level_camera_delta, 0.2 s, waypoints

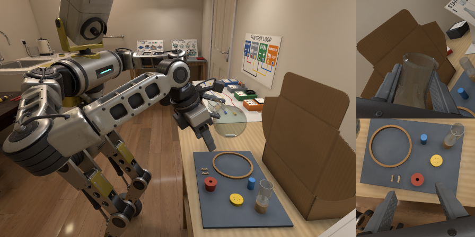R 69 286 439, 39 91 12, 35 -3 -93, 60. L 125 241 550, 84 2 -55, -36 78 -51, 42. Camera 489, -1 45 89, 100 2 0

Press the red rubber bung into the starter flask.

R500521496502518497500 L512502501487500509492
